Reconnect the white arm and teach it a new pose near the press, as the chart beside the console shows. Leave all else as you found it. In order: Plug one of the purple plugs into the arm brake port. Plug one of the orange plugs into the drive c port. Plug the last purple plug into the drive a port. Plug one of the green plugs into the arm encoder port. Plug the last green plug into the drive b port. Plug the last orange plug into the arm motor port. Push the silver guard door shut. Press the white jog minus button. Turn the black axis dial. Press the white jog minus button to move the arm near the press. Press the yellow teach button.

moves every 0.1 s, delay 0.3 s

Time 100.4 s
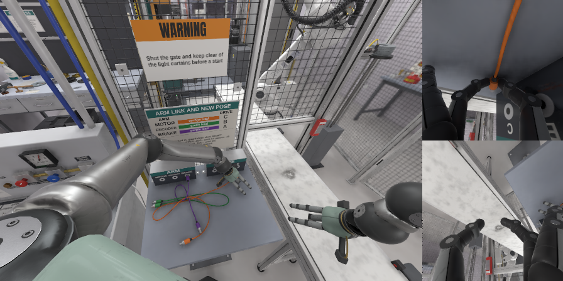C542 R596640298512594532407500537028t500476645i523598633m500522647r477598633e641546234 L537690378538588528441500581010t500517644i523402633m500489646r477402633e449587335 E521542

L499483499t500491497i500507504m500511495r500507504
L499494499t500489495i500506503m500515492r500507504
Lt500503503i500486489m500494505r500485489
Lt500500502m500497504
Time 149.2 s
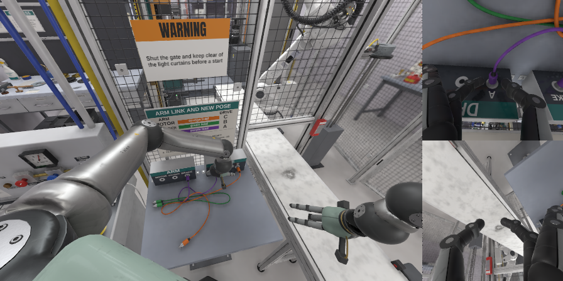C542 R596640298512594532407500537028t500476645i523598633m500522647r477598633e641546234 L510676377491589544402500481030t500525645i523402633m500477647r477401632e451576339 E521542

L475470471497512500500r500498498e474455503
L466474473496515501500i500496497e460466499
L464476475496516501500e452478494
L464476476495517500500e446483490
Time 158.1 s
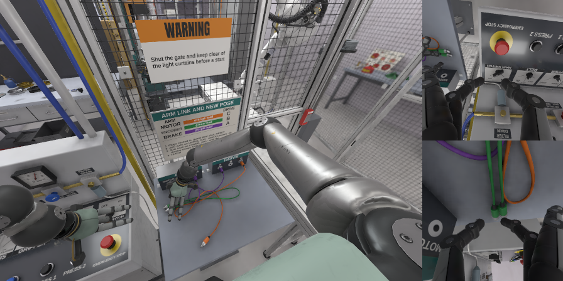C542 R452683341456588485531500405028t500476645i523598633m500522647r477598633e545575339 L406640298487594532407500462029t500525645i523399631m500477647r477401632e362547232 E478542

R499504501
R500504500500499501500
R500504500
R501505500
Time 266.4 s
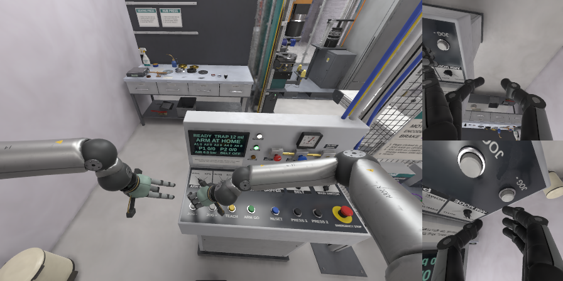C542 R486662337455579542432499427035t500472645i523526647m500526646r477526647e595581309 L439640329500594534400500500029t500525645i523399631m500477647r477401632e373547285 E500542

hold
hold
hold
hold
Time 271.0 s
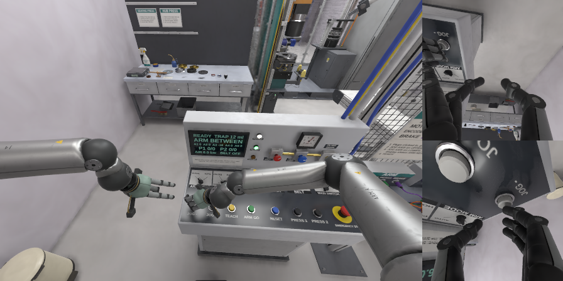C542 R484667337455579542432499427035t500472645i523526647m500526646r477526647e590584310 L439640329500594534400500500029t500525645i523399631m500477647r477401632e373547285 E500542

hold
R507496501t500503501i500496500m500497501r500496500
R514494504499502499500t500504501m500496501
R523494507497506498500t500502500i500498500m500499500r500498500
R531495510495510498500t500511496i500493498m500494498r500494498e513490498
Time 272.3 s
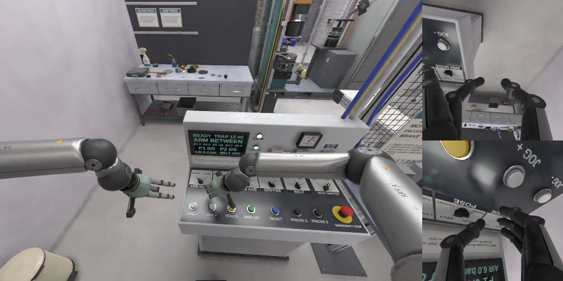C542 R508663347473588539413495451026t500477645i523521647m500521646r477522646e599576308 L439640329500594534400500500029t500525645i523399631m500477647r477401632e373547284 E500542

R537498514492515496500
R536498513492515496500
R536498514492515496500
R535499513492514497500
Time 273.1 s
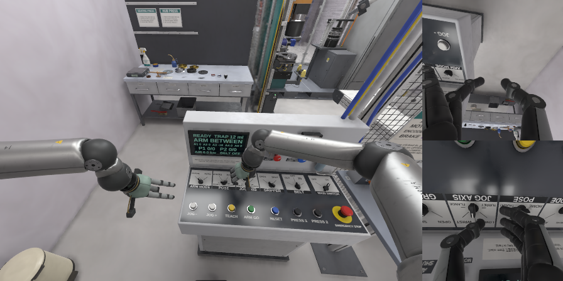C542 R541663359497597522400498496027t500477645i523521647m500521646r477522647e603571307 L439640329500594534400500500029t500525645i523399631m500477647r477401632e373547284 E500542

R508520502
R506516501
R503509499
R501502499
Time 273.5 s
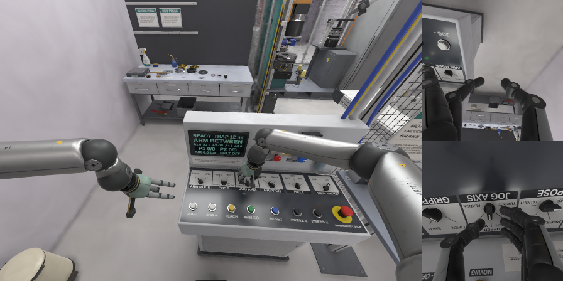C542 R549670362501599517400500506027t500477645i523521647m500521646r477522647e602572307 L439640329500594534400500500029t500525645i523399631m500477647r477401632e373547284 E500542

hold
hold
Rt500504500i500496500m500497500r500496500
Rt500505500i500495500m500496500r500495500
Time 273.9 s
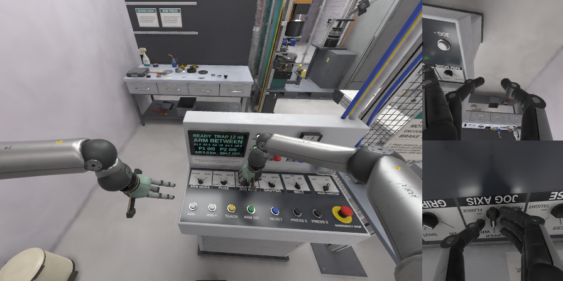C542 R551674363501598517400500506027t500477645i523521647m500521646r477522647e602575307 L439640329500594534400500500029t500525645i523399631m500477647r477401632e373547284 E500542

Rt500505500i500494500m500496500r500495500
Rt500505500i500494500m500496500r500495500
Rt500505500i500494500m500496500r500495500
Rt500505500i500499500m500496500r500495500
Rt500505500m500496500r500495500
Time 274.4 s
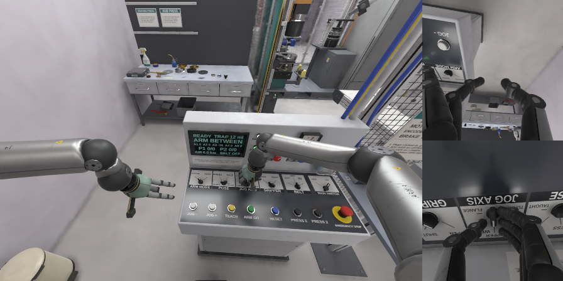C542 R551674363501598517400500506019t500481645i523516647m500518646r477517647e602575307 L439640329500594534400500500029t500525645i523399631m500477647r477401632e373547284 E500542

Rt500504500i500500499m500496500
Rt500501500i500498499m500498500r500499500
Rt500505498i500495499m500498499r500497499
R500499499500499500500t500506497i500494498m500497498
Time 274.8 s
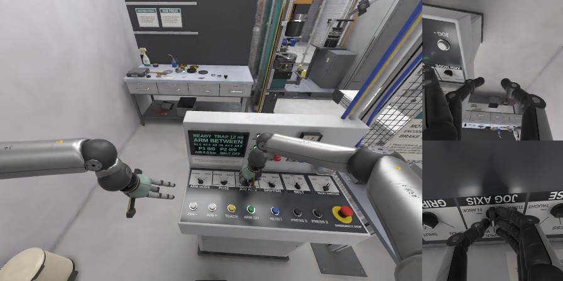C542 R551674363501598517400500506009t500486645i523515647m500514647r477511647e602575307 L439640329500594534400500500029t500525645i523399631m500477647r477401632e373547284 E500542

R500500499500496500500t500508496i500494498m500495498r500496498
R500500499500492500500
R500499498500487500500t500508497i500493498r500497499
R499499498500483500500t500509497m500495499
R499499498500482500500t500510496i500492497m500494498
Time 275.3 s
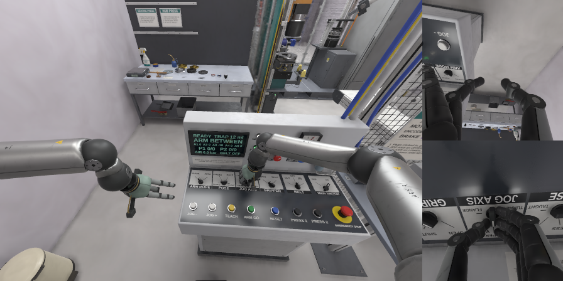C542 R551674363501599517400500503007t500488644i523514647m500513646r477508646e602575307 L439640329500594534400500500029t500525645i523399631m500477647r477401632e373547284 E500542

R499499498500482500500
R499499498500481500500t500511495i500491497m500492497r500498499
R500499498501481500500t500512495
R500499497501481500500t500513494r500498499
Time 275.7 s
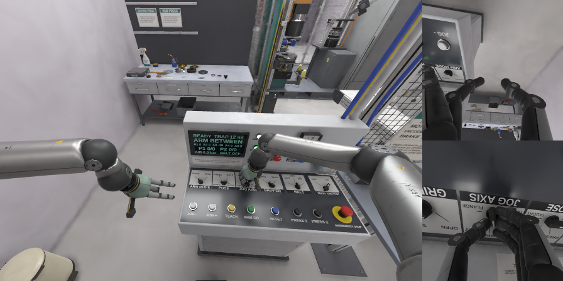C542 R550674363497599517402500481007t500489644i523514647m500513646r477505645e604573306 L439640329500594534400500500029t500525645i523399631m500477647r477401632e373547284 E500542

R500499497500482500500i500490497m500491497r500498499
R500499497500483500500
R500499498500486500500i500491497
R500499498500490500500t500511495i500492497r500500501e498495502
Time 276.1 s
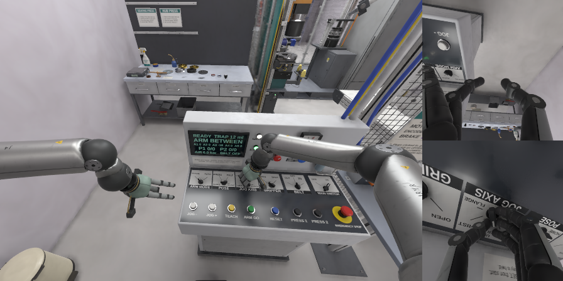C542 R550674362492598516411500454006t500489644i523513647m500513646r477504644e605572306 L439640329500594534400500500029t500525645i523399631m500477647r477401632e373547284 E500542

R500499498500494500500t500506497i500496498m500496498r500501500
Rt500501500i500499500m500501500r500501500
Rt500499500i500501500
Rm500501500r500501500
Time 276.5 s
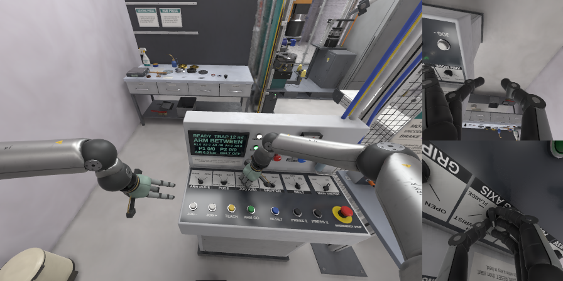C542 R549674362489599513423500436006t500489644i523513647m500513646r477503644e605570306 L439640329500594534400500500029t500525645i523399631m500477647r477401632e373547284 E500542

Rt500499500i500501500m500501500r500502500
Ri500502500m500502500
Rt500495500i500505500m500505500r500506501
Rt500491499i500507500m500507500r500512502
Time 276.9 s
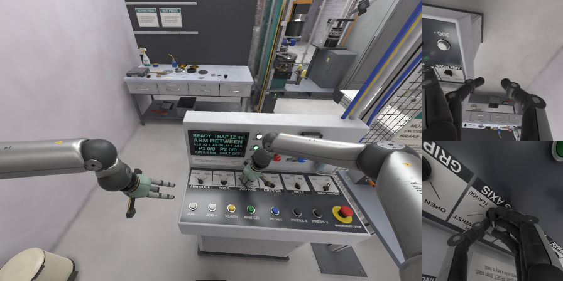C542 R549674362489599513424500435009t500487645i523514647m500514647r477504644e605570306 L439640329500594534400500500029t500525645i523399631m500477647r477401632e373547284 E500542

Ri500505499m500505500r500512502
Rt500495500m500502500r500510502
hold
Rm500499500r500503501
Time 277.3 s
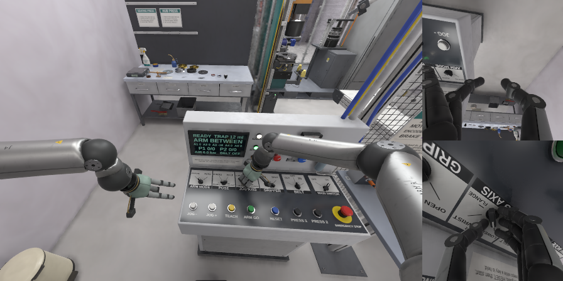C542 R549674362489599513424500435020t500482645i523519647m500520647r477512645e605570306 L439640329500594534400500500029t500525645i523399631m500477647r477401632e373547284 E500542

R501495499
R501486499r500501500
R500480499
R500479499
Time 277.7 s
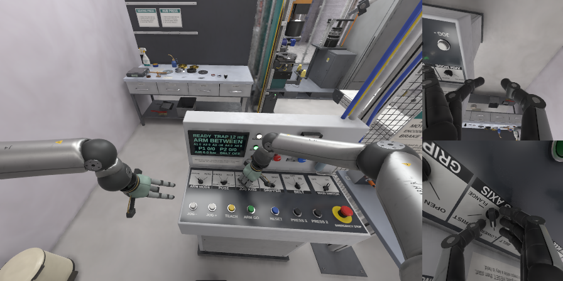C542 R549674362489599513424500435024t500478645i523520646m500520647r477519647e605570306 L439640329500594534400500500029t500525645i523399631m500477647r477401632e373547284 E500542

R501484498
R501491499
hold
hold
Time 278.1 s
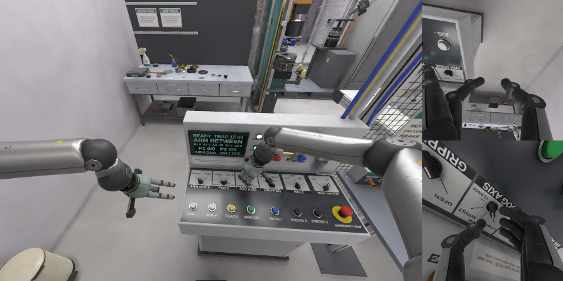C542 R549666362489599513424500435024t500478645i523521646m500520647r477520646e606567306 L439640329500594534400500500029t500525645i523399631m500477647r477401632e373547284 E500542

hold
hold
hold
R500499498
hold
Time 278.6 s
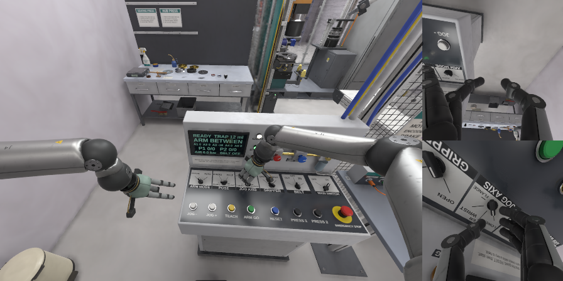C542 R549665362489599513424500435024t500478645i523521646m500520647r477520646e607566306 L439640329500594534400500500029t500525645i523399631m500477647r477401632e373547284 E500542

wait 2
R496492497t500496500i500503500m500504500r500504500
R490485495501499500500t500494500i500505500m500506500r500506500
R477482491503499502500t500495500m500505500
R465484485505499505500
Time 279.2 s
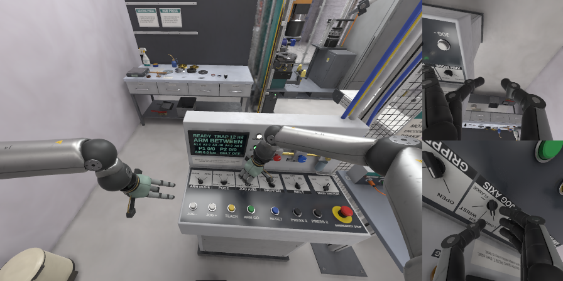C542 R549665362489599513424500435024t500478645i523521646m500520647r477520646e607566306 L439640329500594534400500500029t500525645i523399631m500477647r477401632e373547284 E500542

R457490481507498507500
R452496480508497508500e495508502
R450500479509497509500e492510503
R451501479509498509500e491514503
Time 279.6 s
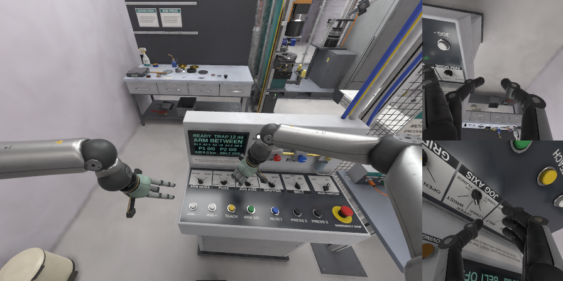C542 R537658357484597518425500434034t500473645i523525646m500525647r477525647e607564306 L439640329500594534400500500029t500525645i523399631m500477647r477401632e373547284 E500542

R450500478509498509500e489516504
R450499478509497509500e486518504
R450500479509497509500e484520504
R451502479509497509500e482520504
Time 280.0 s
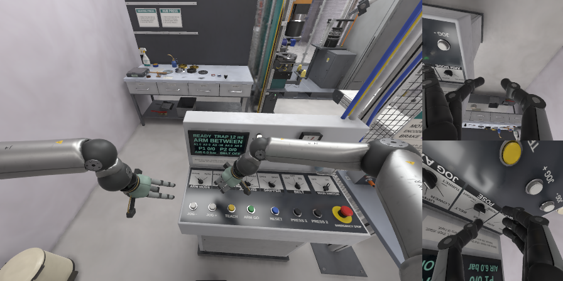C542 R515658349472591530428500431034t500473645i523525646m500525647r477526647e604568307 L439640329500594534400500500029t500525645i523399631m500477647r477401632e373547285 E500542

R456507481508498508500e481522503
R462513483506498506500e480523502
R475516489503499504500
R486516493
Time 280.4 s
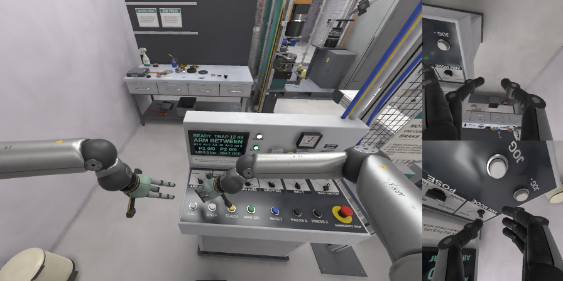C542 R493659341459582540431500428035t500473645i523525646m500525647r477526647e597576309 L439640329500594534400500500029t500525645i523399631m500477647r477401632e373547285 E500542

R496514497
R500512498
R502511499
R501508499
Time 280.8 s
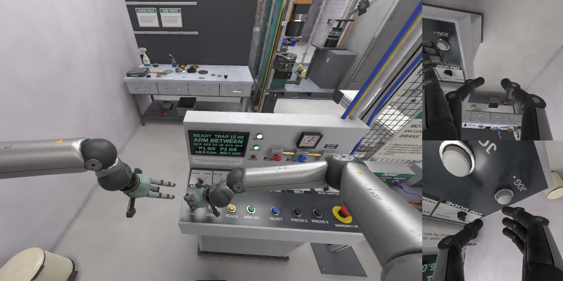C542 R483665337455579542431500427035t500473645i523525646m500525647r477526647e590585309 L439640329500594534400500500029t500525645i523399631m500477647r477401632e373547285 E500542

Ri500500501
hold
hold
Ri500502501
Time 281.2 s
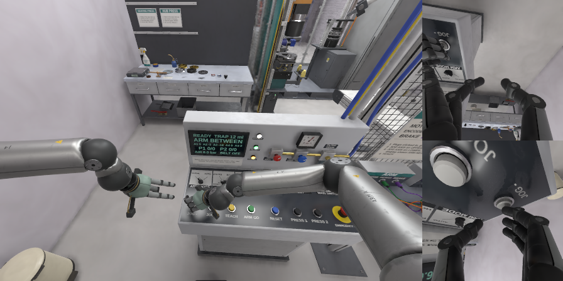C542 R483669337455579542431500427035t500473645i523525646m500525647r477526647e590587309 L439640329500594534400500500029t500525645i523399631m500477647r477401632e373547285 E500542

R502502500501500499500
Ri500503502
hold
hold
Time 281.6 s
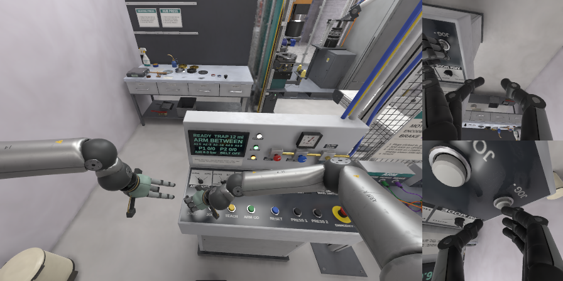C542 R483669337455579542431499427035t500473645i523524646m500525647r477526647e590587309 L439640329500594534400500500029t500525645i523399631m500477647r477401632e373547285 E500542

R502503500
hold
hold
Ri500503501
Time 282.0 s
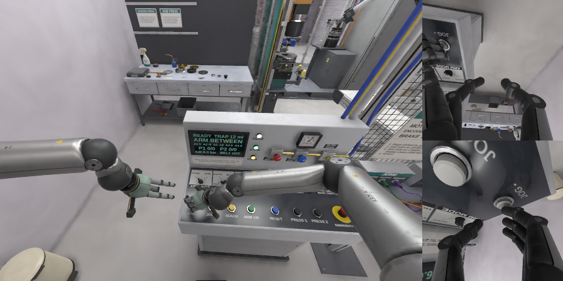C542 R483669337455579542432500427035t500473645i523524646m500525647r477526647e590587309 L439640329500594534400500500029t500525645i523399631m500477647r477401632e373547285 E500542

hold
hold
Ri500504502
hold
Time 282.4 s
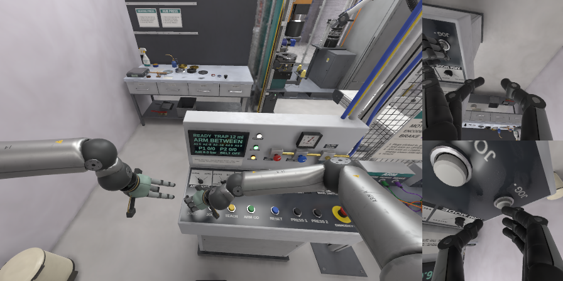C542 R483669337455579542432500427035t500473645i523525646m500525647r477526647e590587309 L439640329500594534400500500029t500525645i523399631m500477647r477401632e373547285 E500542

hold
hold
hold
hold
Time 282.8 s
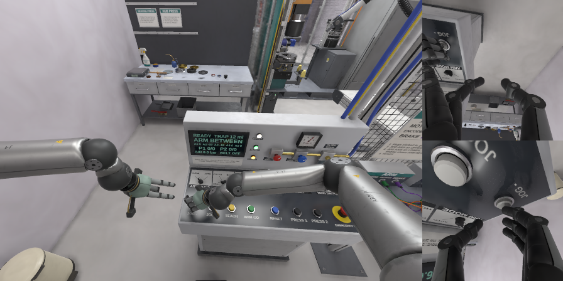C542 R483669337455579542431500427035t500473645i523525646m500525647r477526647e590587309 L439640329500594534400500500029t500525645i523399631m500477647r477401632e373547285 E500542

hold
hold
hold
hold
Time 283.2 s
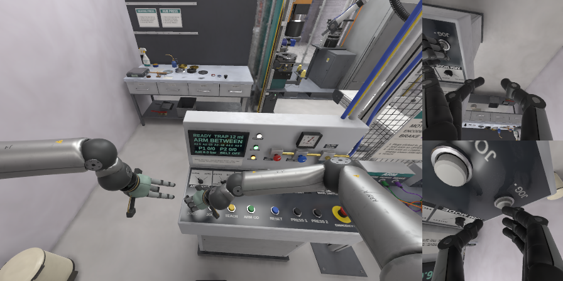C542 R483669337455579542432500427035t500473645i523525647m500525647r477526647e590587309 L439640329500594534400500500029t500525645i523399631m500477647r477401632e373547285 E500542

hold
Ri500504502
hold
hold
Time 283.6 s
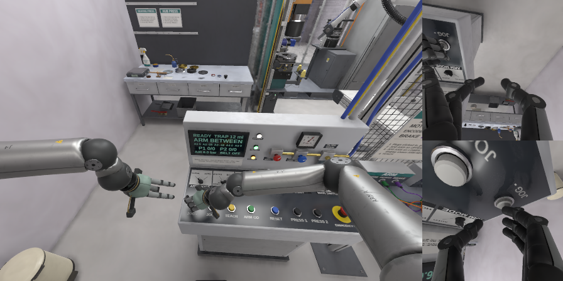C542 R483669337455579542432500427035t500473645i523525647m500525647r477526647e590587309 L439640329500594534400500500029t500525645i523399631m500477647r477401632e373547285 E500542

hold
hold
Ri500505501
hold
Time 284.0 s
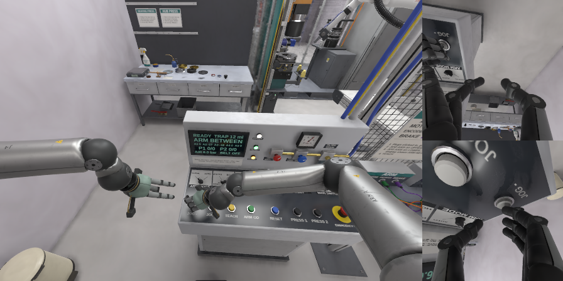C542 R483669337455579542432500427035t500473645i523525647m500525647r477526647e590587309 L439640329500594534400500500029t500525645i523399631m500477647r477401632e373547285 E500542

hold
R501502499
R501499499
R501494499i500504502
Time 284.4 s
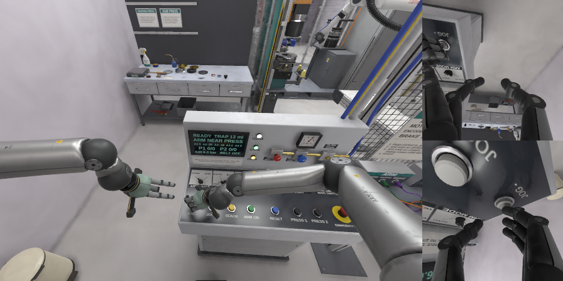C542 R483669338455579542432500427035t500473645i523526646m500525647r477526647e590587309 L439640329500594534400500500029t500525645i523399631m500477647r477401632e373547285 E500542

R501490499
R501490498
R501493499i500499500
Ri500497499
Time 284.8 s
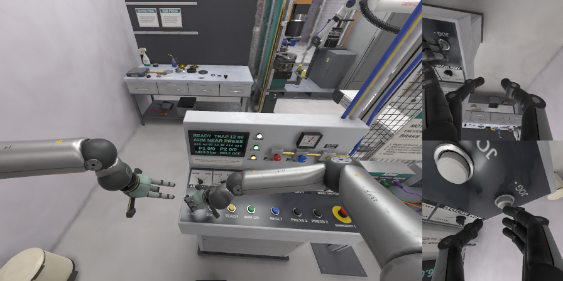C542 R483667337455579542431500427035t500473645i523528647m500525647r477526647e590587309 L439640329500594534400500500029t500525645i523399631m500477647r477401632e373547285 E500542

hold
Ri500497499
R501498499
R503492498
R509485498
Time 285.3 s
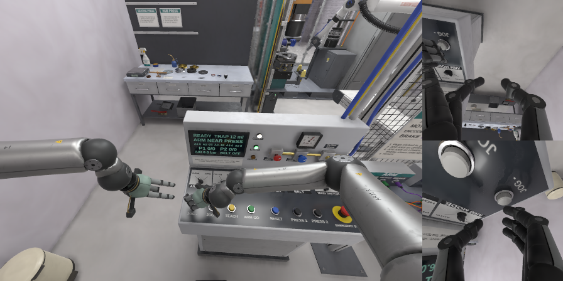C542 R483665337455579543431501427035t500473645i523527647m500525647r477526647e590585309 L439639329500594534400500500029t500525645i523399631m500477647r477401632e373547285 E500542

R523482498e521485496
R538484497e535482490
R549490496e545485481
R554496496e549489473
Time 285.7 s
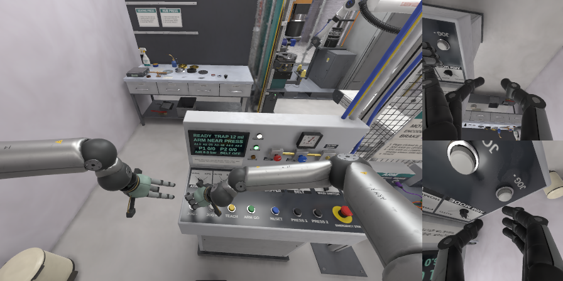C542 R486661337455579543431501427035t500473645i523526647m500525647r477526647e592584309 L439640329500594534400501500029t500525645i523399631m500477647r477401632e373547284 E500542

R554499496e547491468
R553501496499500500500e544490466
R550507497e539494465
R542513497e529497470
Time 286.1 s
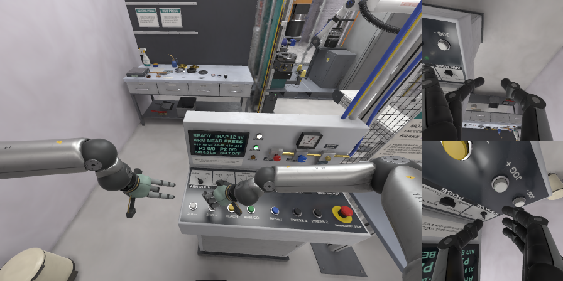C542 R507658336455579543431501427035t500473645i523526647m500525647r477526647e610578301 L439640329500594534400500500029t500525645i523399631m500477647r477401632e373547285 E500542

R527517497
R513517499
R505516499
R501513499
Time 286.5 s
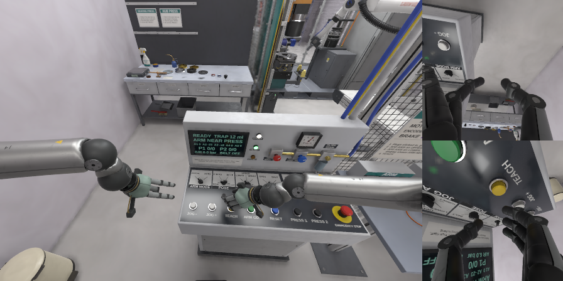C542 R526662335456579542431500427035t500473645i523526647m500525647r477526647e626575287 L439640329500594534400500500029t500525645i523399631m500477647r477401632e373547285 E500542

R499510499
R500507499
R501500499
R501494499i500501500
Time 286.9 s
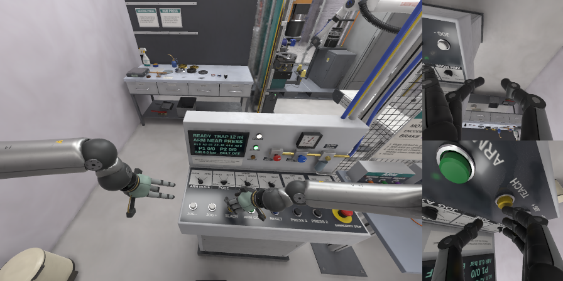C542 R528668335455579542431500427035t500473645i523525647m500525647r477526647e627577284 L439640329500594534400500500029t500525645i523399631m500477647r477401632e373547285 E500542

R501491499
R500490499
R500486498
R500482496
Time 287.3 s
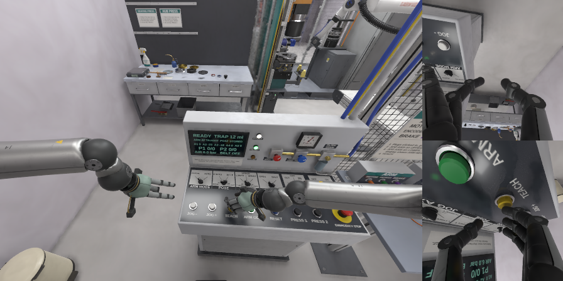C542 R528668335455579542431500427035t500473645i523525646m500525647r477526647e627578284 L439640329500594534400500500029t500525645i523399631m500477647r477401632e373547285 E500542

R502474493500501500500
R504465490499504500500t500498500i500502500m500502500r500502500e506480498
R511460488497508498500t500494500i500505500m500505500r500505500
R517459487495512496500t500491500i500508500m500509500r500508500
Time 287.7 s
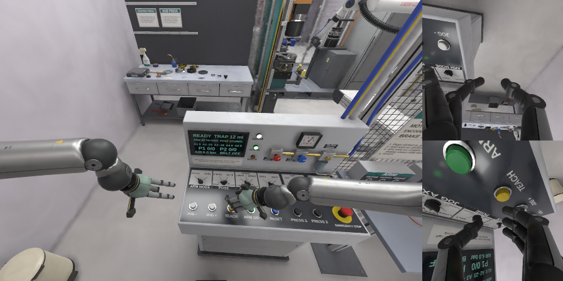C542 R528661334455579542431500427035t500473645i523526646m500525647r477526647e629575283 L439640329500594534400500500029t500525645i523399631m500477647r477401632e373547285 E500542

R519461487494514496500t500489500i500510500m500511500r500511500
R520463488494515496500t500488500i500511500m500512500r500512500
R520465489494514495500t500488500i500512500m500512500r500512500
R519468489495513495500t500490500i500509500r500509500e493471512
